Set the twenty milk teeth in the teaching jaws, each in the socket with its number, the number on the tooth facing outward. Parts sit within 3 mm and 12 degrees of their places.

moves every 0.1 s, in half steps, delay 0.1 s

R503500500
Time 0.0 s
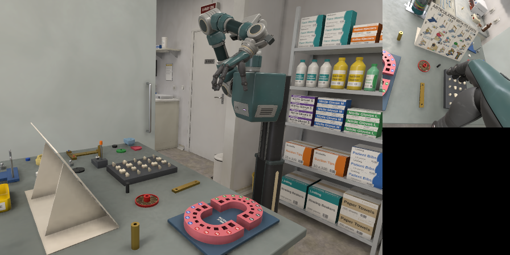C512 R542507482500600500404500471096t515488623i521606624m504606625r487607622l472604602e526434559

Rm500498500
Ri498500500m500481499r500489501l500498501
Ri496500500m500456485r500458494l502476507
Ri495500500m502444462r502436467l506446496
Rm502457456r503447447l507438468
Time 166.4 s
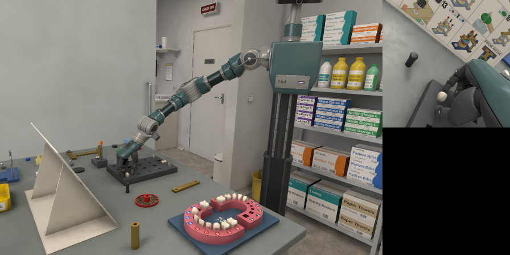C512 R441604497500600501422500437017t515524625i515569625m506544574r490540566l479540559e506518571

hold
R506498500
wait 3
Rt500506500i500496500
hold
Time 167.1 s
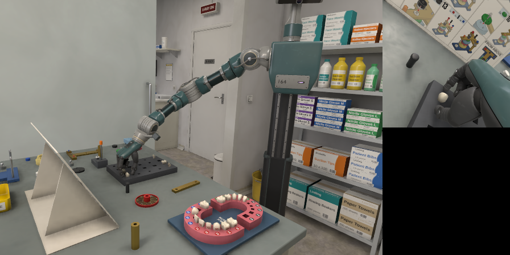C512 R441604497500600501422500437017t515524625i515569625m506544574r490540566l479540559e507518571

Ri500496500
Rt500505500i500496500
Rt500504500i500496500
Rt500505500i500495500
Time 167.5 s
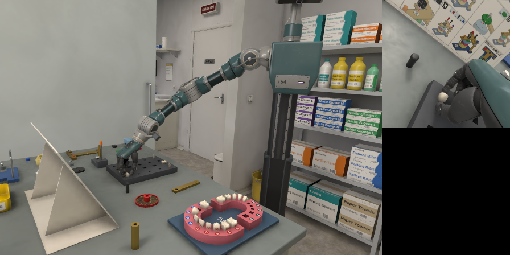C512 R441604497500600501422500437007t515531625i515564625m506544574r490540566l479540559e507518571

Rt500505500i501495500
Rt500502500i501497500
R504500502t500504499i500496499
R504500502t501509497i501492497m500500497r500500497l500500498
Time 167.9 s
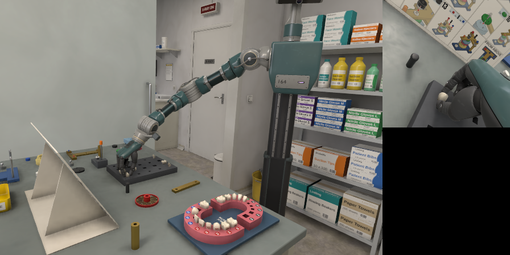C512 R441604497499600501422500437004t515534625i516561626m506544574r490540566l479540559e507518570

R504492502
R504478502t501510497i502490497m500500497r500500497l501500497
R504456502m500500497r500500497
R506438503m500500497r500500497l501500498
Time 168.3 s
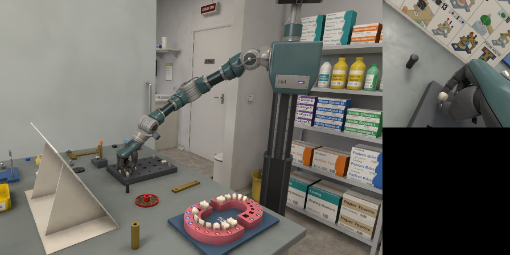C512 R441601497500600501422500437002t515535624i516561625m506544571r490540563l479540557e506515572

R524434488500486500500m500500497r500500497l500500498
R559448466500458500500
R591466445500436500500m500500497r500500497l500500498
R609480435500428500500
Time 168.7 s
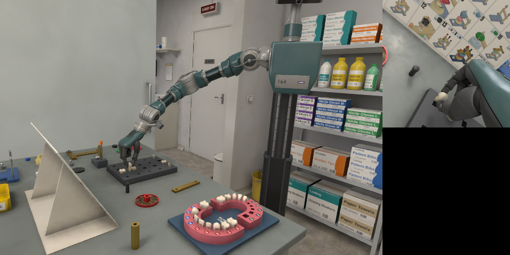C512 R448590492499600501435500424002t515535625i516560625m506544568r490540560l479540555e502504575

R620486431500428500500m500500497r500501498l500501498
R622488432500430500500
R624488430500430500500m500500497r500501499l500501498
R625490432497430500500
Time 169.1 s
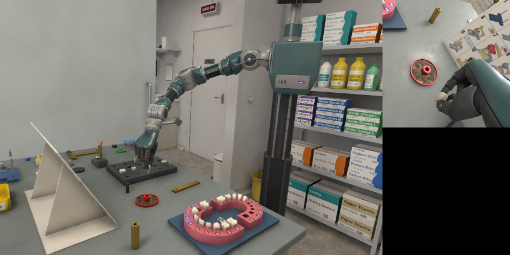C512 R475587476499600501486501401002t515535625i516561625m506544564r490540558l479541552e500505571

R624490433497432500500m500501498r499501499l500501499
R625492434500432500500
R625490434500432500500
R624490436500432500500r500502499
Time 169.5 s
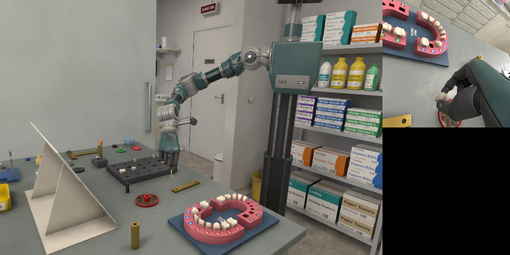C512 R497586463499600500529500404003t515535625i516561625m506545562r490541557l478542551e503516561

R624490439500434500500
R623492441500434500500
R623492441499432499500
R625492443499432499500
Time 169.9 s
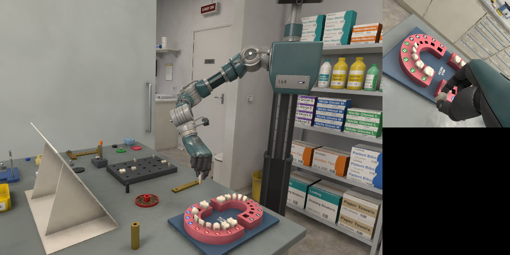C512 R522584450499600500571500429003t515535625i516561625m506545562r490543556l478542551e507526543

R626492444500434500500
R626494447500436500500
R613500454500448500500
R589508466500466500500
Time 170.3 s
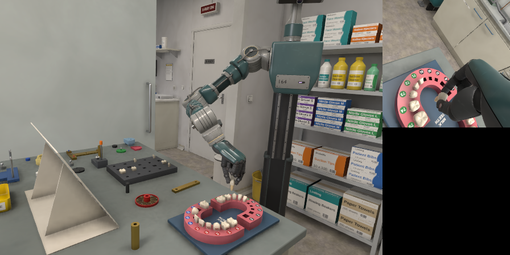C512 R551583437501600500596499473003t515535625i516561625m506545562r490543556l478542551e516531520

R556516480500484500500
R527522494500494500500
R508520500t502510497
R501510501
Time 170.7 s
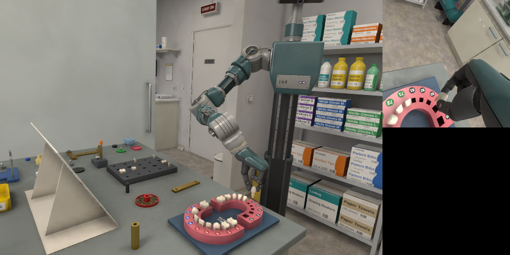C512 R558586434500600500598500481003t515535625i516561625m506545562r490543556l478542551e521533515

hold
hold
hold
hold
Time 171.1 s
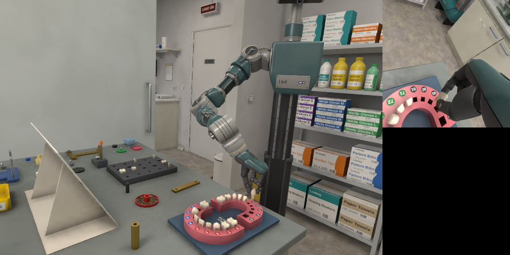C512 R558587434501600500598499480003t516535625i516561625m506545562r490543556l478542551e521533515

hold
R501500501
R500500500
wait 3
R506510500
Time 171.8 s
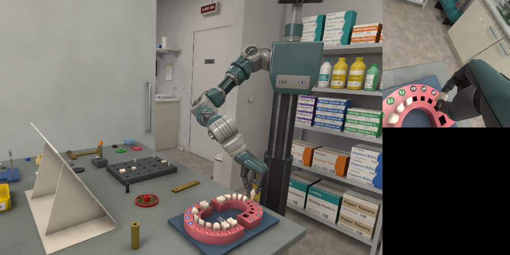C512 R558587434501600500598499480003t516535625i516561625m506545562r490543556l478542551e521533515

R510522499
R511532498
R506532497
R503534500
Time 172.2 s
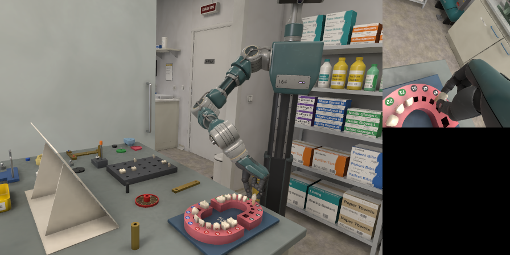C512 R559593433501600500598499480003t516535625i516561625m506545562r490543556l478542551e523535514

R501532501
R503526503
R501520501
R501514501
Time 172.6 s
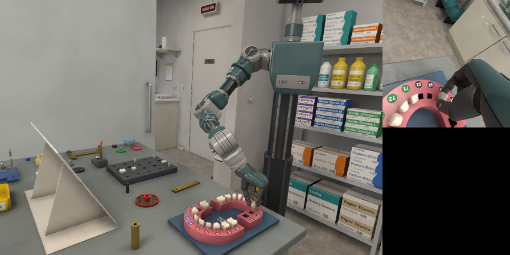C512 R559599433501600500598499481003t516535625i516561625m506545562r490543556l478542551e525536514

R501508501
hold
hold
hold
Rt501505499i500495499
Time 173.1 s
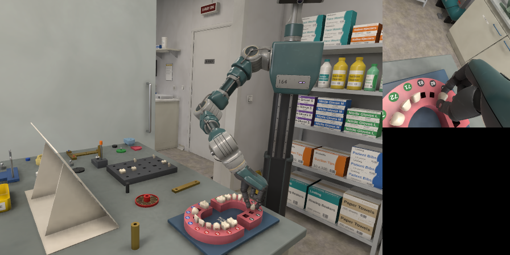C512 R559600433501600500598499481003t516535625i516561625m506545562r490543556l478542551e525537514

Rt499500500i500499500
R503496500t500499500i500501500
Rt500498500i500502500
Rt500498500i500502500
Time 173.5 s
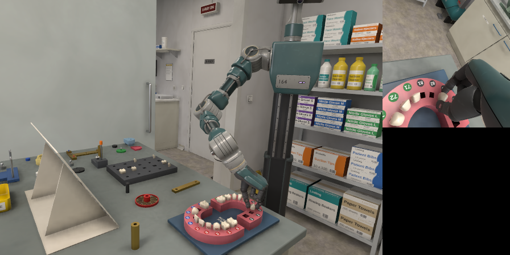C512 R559600433501600500598499481005t516533625i516562626m506545562r490543556l478542551e525537514

R503494503t500497500i500503500
R503480503t500494500i500505500m500499504r500499502l500498502
R500464506499504501500i500504500r500498506l500499503
R488448517499520501500i499502500m500498508r500499505l501498506
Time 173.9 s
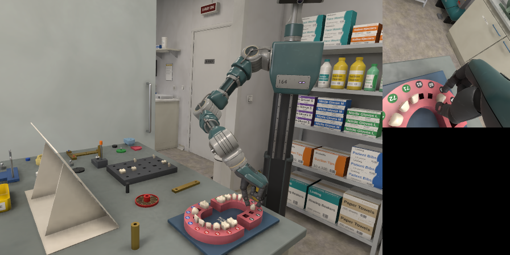C512 R558595434500600499598500478013t516527625i516567626m506544566r490541560l478540554e524536515

R471444536501538501500m500499507r500499503e450484566
R444460566501558499500m500500506r500500502l500500503
R422484590501570499500r500500502l500500502
R413500603501572499500m500500502r500500503l500500502
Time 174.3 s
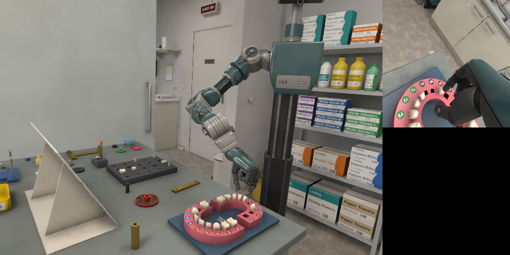C512 R547588445500600500583500445014t516527625i515568626m507544572r490541562l478540558e513532536

R412506605500572500500m500500502
R415510605500570500500t499499500r500500502
R416510604500568500500
R419510601501566499500r500499501
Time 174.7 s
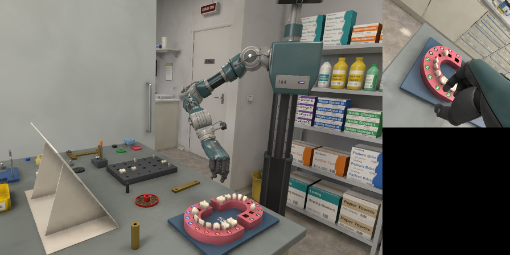C512 R529590467499600500546500411014t515526625i515567626m507543574r490541565l478539559e505519566

R425508595501564499500r500499501
R435508586500556500500
R445506579500550500500
R450506575501548499500
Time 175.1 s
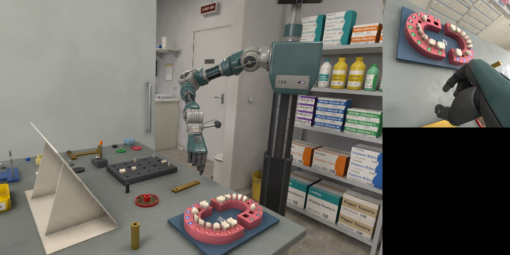C512 R512591488500600500502500400014t515526625i515567626m507543574r490540566l478539559e504503582

R448506576501548499500
R442506579500550500500
R434504593500560500500
R423502608503568500500
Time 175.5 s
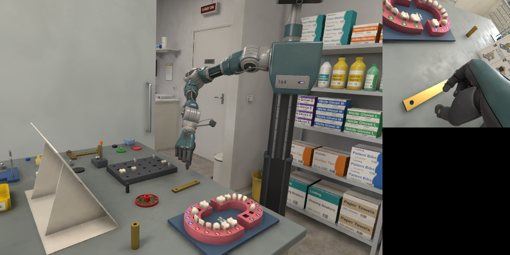C512 R501591502500600499470499405014t515526625i515567626m507543574r490540566l478539559e516504598

R421502618503574500500
R426502617501574501500
R440504600501560501500e596544541
R457508576501542499500e572538521
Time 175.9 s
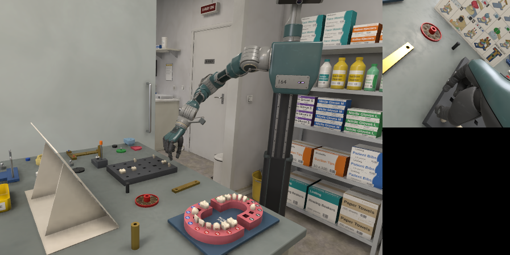C512 R485591527499600499426499432014t515526625i515567626m507543574r490540566l478539559e538512612

R475520543501522499500e547538503
R491526514e527536491
R501520499e512522492
Re502508496
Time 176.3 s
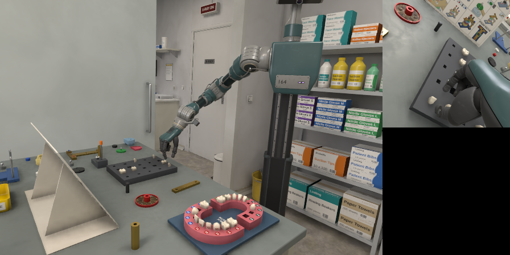C512 R483595531500600500422500437014t515526625i515567626m507543574r490540566l478539559e545519612

hold
hold
R503514497503502500500
R504530496
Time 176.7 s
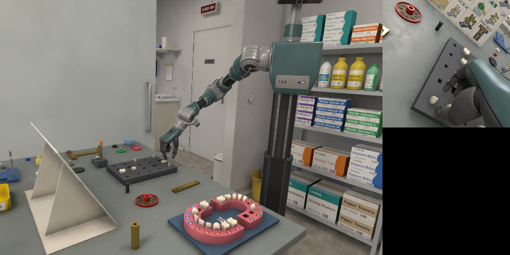C512 R483597531500600501422501438014t515526625i515567626m507543574r490540566l478539559e545520611

R504536496501502499500
R503532497501500499500
R501524499
R501514499
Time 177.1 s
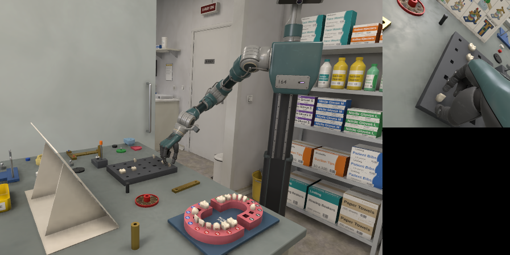C512 R484603531501600502422502438014t515526625i515567626m507543574r490540566l478539559e546523609

R501506499
hold
hold
Rt500507500i500493500
R504502499
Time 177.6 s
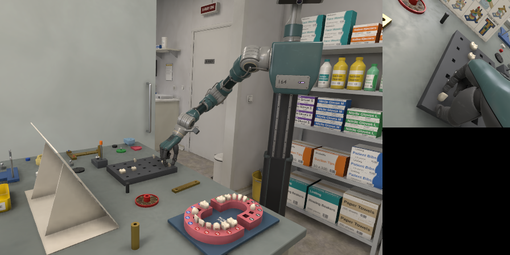C512 R484604531501600502422501438013t515527625i515567626m507543574r490540566l478539559e546524608

Ri501493500
Rt500506499i501492499
Rt500505499i501492499
Rt500505500i501493500
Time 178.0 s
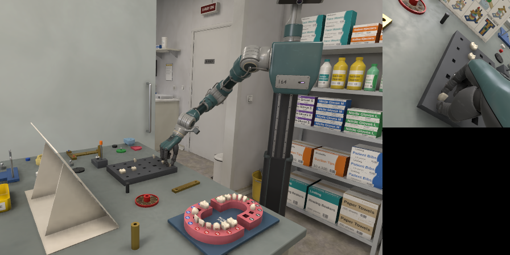C512 R484604531500600501422501438002t515534624i516559626m507544574r490540566l478539559e546524608

Rt501503499i501496498
Rt501507498i501492497m500500498r500501498l501500499
Rt501509497i501491496m500500497r500500497l501500497
Rt501510497i502490497
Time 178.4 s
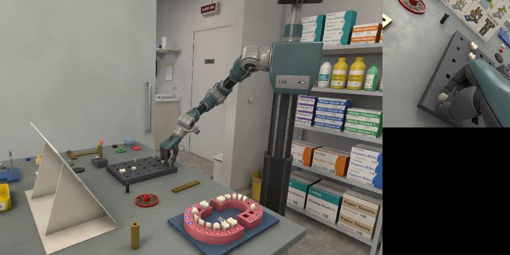C512 R484604531500600501422501438001t515535624i516558626m507544573r490541564l479540558e546524608

R503494500t501509497m500500497r500500497
R503480500m500500497r500500497l500500498
R501458499m500500497l500500498
R504436499m500500497r500500497l500501498
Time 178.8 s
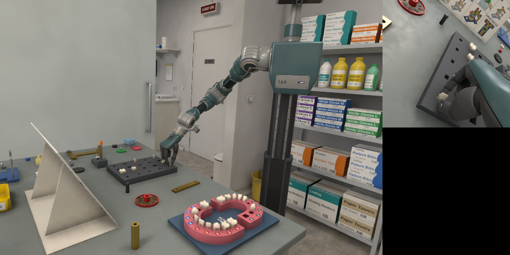C512 R484600531501600502422501438001t515535624i517558626m507544569r490540561l479540555e546522610

R521438475500488500500
R547458431500466500500m500500497r500501497l500501498
R568482395500446500500
R577494381501434501500m500500497l500501498e401468456
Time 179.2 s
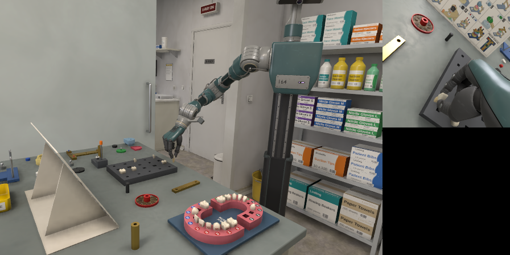C512 R492590519500600502437501423001t515535624i517558626m507544566r490541558l479541553e538517609

R581498379500428500500m500500497r499501498l500501498e386462437
R586498381500426500500e379458419
R584498391499426499500e384456403
R577496403499432499500m500501499r500502499e401460398
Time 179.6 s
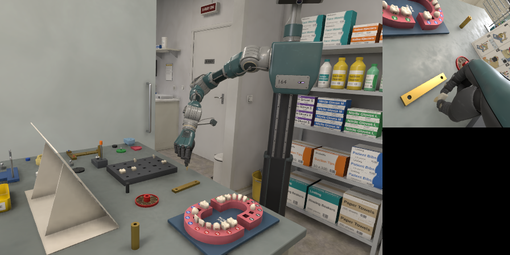C512 R510590492499600502490502401001t515535624i517558626m507544563r490542556l478542551e515510593

R566494416500438500500e432482407
R559494425499440501500e459506418
R557494430499440499500e477528426
R557494432499440499500
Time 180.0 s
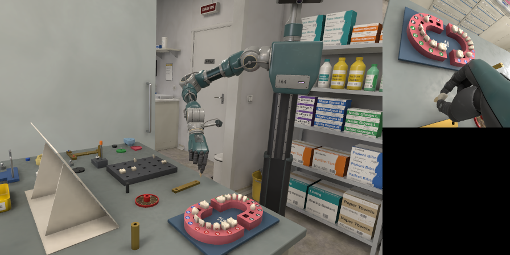C512 R522589476499600502532502405001t515535624i517558626m507545562r490543556l478542551e505511576

R562490428499436499500
R567490426497430500500
R569488424497426500500
R569486430500422500500
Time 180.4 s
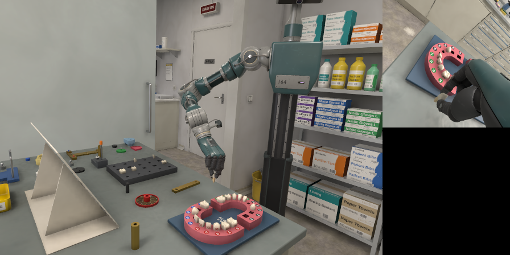C512 R535588461499600500574501433001t515535624i517558626m507545562r490543556l478542551e506523557

R566484435500422500500
R564486443499422501500
R561486448499422501500
R557486455500422500500
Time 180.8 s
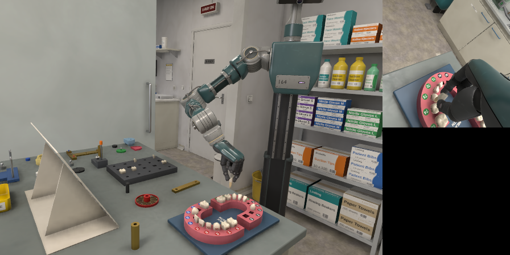C512 R546585450499600500597501477001t515535624i517558626m507545562r490543556l478542551e511530532

R552488462500422500500
R548492472500422500500t502509498
R540498481500430500500
R527504491500442500500
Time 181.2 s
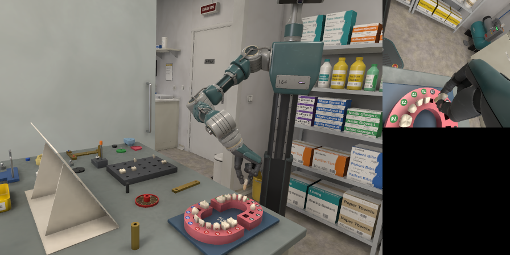C512 R556583443500600500595500531001t515535624i517558626m507545562r490543556l478542551e519529511

R516514496500460500500
R506522500500480500500
R504522502
hold
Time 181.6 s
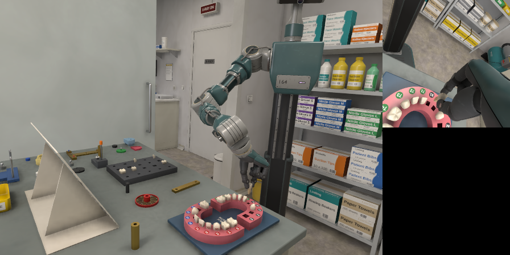C512 R557587442501600500588499548001t516535625i517558626m507545562r490543556l478542551e523529506

hold
hold
R504510499500500503500
R504522496
R504530496
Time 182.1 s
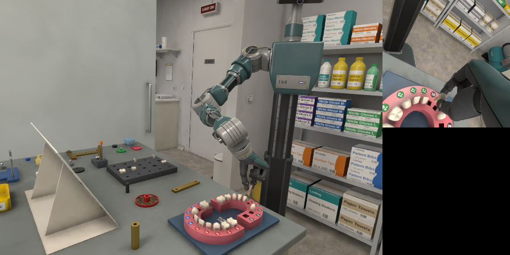C512 R558589442500600500588500548001t516535625i517558626m507545562r490543556l478542551e524530505

R504532499
R503532500
R501530501
R501524501
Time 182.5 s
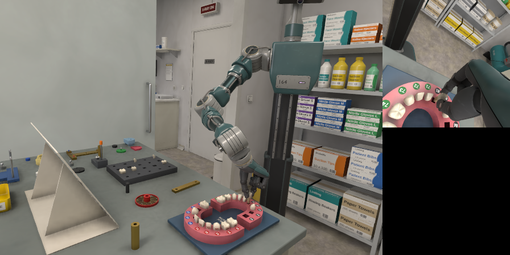C512 R558596441500600500588500548001t516535625i517558626m507545562r490543556l478542551e526532504

R503520503
R501514501
R501508501
hold
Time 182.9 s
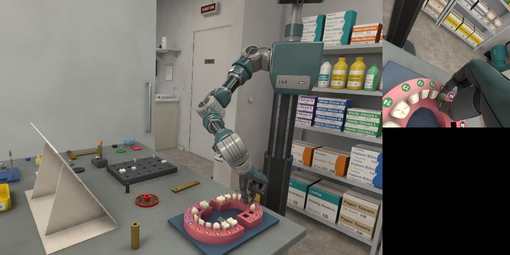C512 R558600442500600500588500548001t516535625i517558626m507545562r490543556l478542551e527532504

hold
Rt501504499i500495499
R503498500t500501500i500500501
Rt500499500i500501500
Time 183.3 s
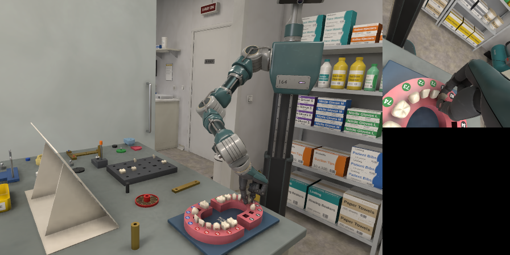C512 R558600442500600500588500548002t516535625i516558627m507545562r490543556l478542551e527532504

R503498500t500498500i500502500
Rt500498500i500502499
R503494503t500497499i500503499
R503480503t500492500i499508499m500499504r500498504l500499503
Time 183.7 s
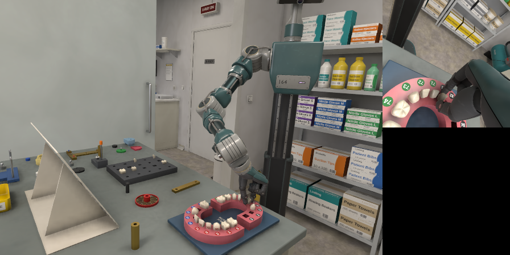C512 R558600442500600500588500548005t516533625i516560626m507545562r490543556l478542551e527532504

R498466504500504500500t500494500
R481446512500516500500i499505500m500499508r500498507l501498506
R458436526500532500500m500499507l500499503
R425446540500550500500m499500506r500500504l500500503
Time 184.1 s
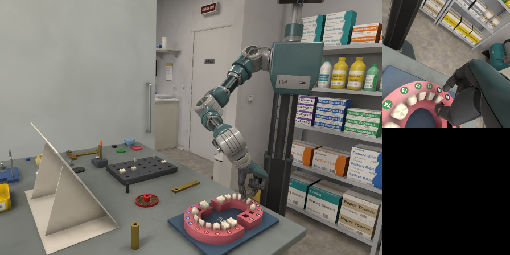C512 R553590444499600500593501538014t516527625i515568626m507543570r490541562l478540556e520530510

R399466554500564500500m499500503r500500502l500500502
R388480559500570500500m500500502r500500502e436474618
R389486560500572500500m500500502r500500502
R395492555500572500500l501500501
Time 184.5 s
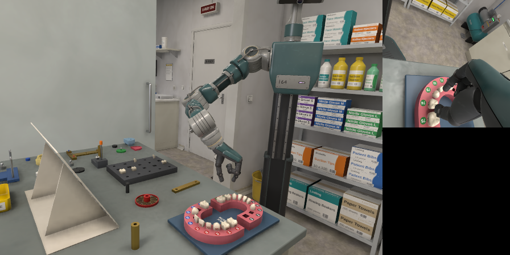C512 R534585454499600500600501497014t516526625i515568626m506543573r490541564l478540558e507525534

R404496549500568500500
R421496541500556500500r500499501
R440496532500542500500l500499501
R460496521500526500500
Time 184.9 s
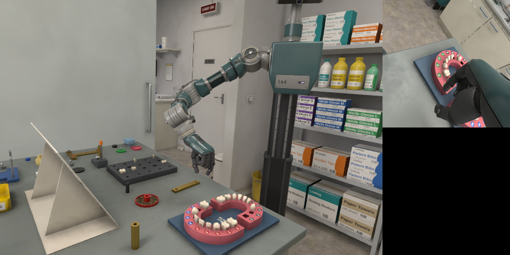C512 R513584464499600501587501451014t516526625i515568626m506543574r490540566l479540559e503519551

R475496515500514500500
R488498508
hold
hold
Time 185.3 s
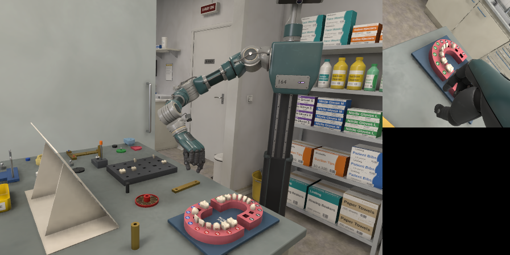C512 R509583466500600501584501445014t516526625i515568626m506543574r490540566l478539560e502517554

hold
hold
hold
R504500502
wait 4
Re511518503
Re524538502
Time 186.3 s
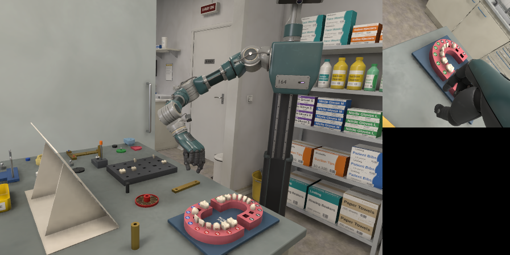C512 R510583466499600501584501445014t516526625i515568626m506543574r490540566l478539560e503519554

R503498503e530546502
Re530544499
Re527538497
R501500501
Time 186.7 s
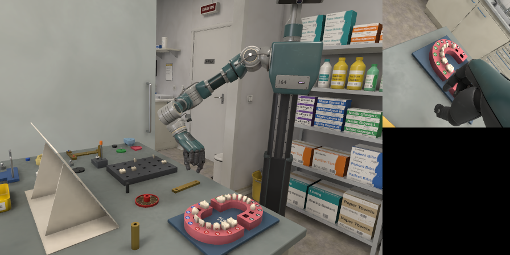C512 R510583466500600501584500445014t516526625i515568626m506543574r490540566l478539560e509528554

hold
hold
hold
R491492514499510501500
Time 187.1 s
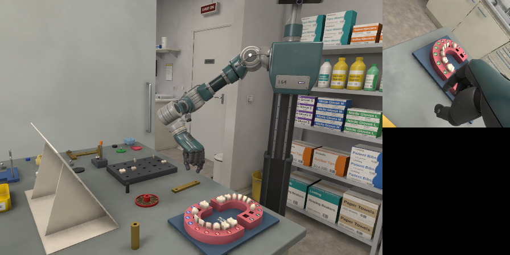C512 R509584467500600501584501445014t516526625i515568626m506543574r490540566l478539560e509528554

R477484528499522501500
R457462551500542500500
R444442566501560499500e493448597
R434432576500570500500e501440609
